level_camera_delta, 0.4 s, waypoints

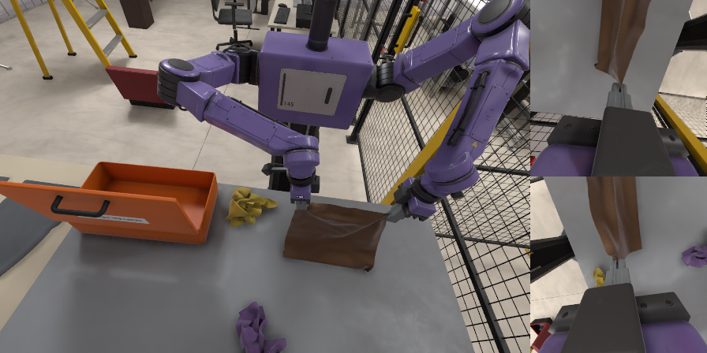R 132 591 371, 17 99 -2, -14 0 -99, 2. L 384 586 334, -14 99 2, 15 0 99, 2. Base. Camera 1657, 4 78 62, 100 -4 0

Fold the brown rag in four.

R505537538500500500498 L506537538500500500498
